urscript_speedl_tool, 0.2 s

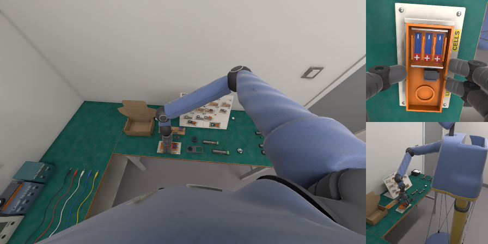R -110 893 392, -1 100 0, -9 0 -100, 51, tips 0 -38 165, 15 36 165, -15 36 165. Base. Head -5 55. Camera 934, 0 82 57, 100 0 0

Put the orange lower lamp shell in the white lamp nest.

speedl(in_tool([-0.009, 0.001, 0.018, 0.00, -0.02, 0.00]), a=5)
rq_move(194)
set_thumb([0.000, 0.000, 0.000])
set_index([0.000, 0.000, 0.000])
set_middle([0.000, 0.000, 0.000])
set_base([0.000, 0.000, 0.00])
set_head([0.00, 0.00])
